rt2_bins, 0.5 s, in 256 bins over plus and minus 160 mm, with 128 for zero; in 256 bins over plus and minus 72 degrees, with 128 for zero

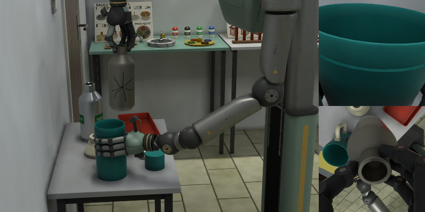R 495 -142 418, -1 -1 -100, -85 -53 1, 37, tips 0 -25 144, 23 17 145, 0 30 147, -23 19 145. L 582 1 125, 81 -58 -9, -59 -81 0, 92, tips 0 56 146, 23 -54 147, 0 -54 147, -23 -55 147. Base. Camera 838 1660 801, -25 -92 -31, -96 26 -2

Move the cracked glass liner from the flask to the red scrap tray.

0 90 55 85 127 128 127 210 128 128 128 128 128 128 128 128 128 128 128 128 128 128 128 128 128 128 98 128 128 128 128 128 128 128 128 128 128 128 128 128 128 128
